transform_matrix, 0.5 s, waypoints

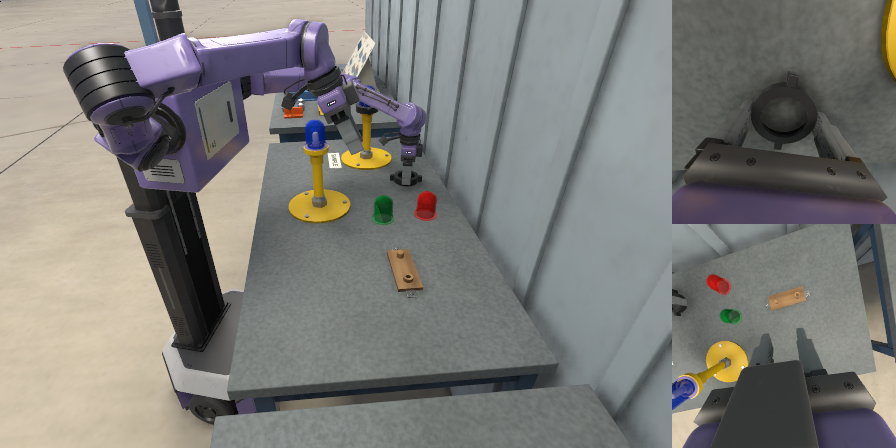R 517 -159 1103, 41 8 -91, 19 -98 0, 36. L 616 344 783, 0 0 -100, -4 100 0, 83. Base. Camera 644 -917 1418, -18 81 -56, 98 21 -3
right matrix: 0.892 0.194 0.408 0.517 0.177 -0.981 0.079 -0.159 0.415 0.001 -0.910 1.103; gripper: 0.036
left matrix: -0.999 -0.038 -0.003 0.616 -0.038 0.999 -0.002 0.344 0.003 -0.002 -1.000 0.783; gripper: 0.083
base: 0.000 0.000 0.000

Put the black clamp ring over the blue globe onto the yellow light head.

right matrix: 0.892 0.194 0.408 0.517 0.177 -0.981 0.080 -0.159 0.415 0.001 -0.910 1.103
left matrix: -0.938 -0.347 0.000 0.591 -0.347 0.938 -0.001 0.323 0.001 0.000 -1.000 0.980; gripper: 0.073
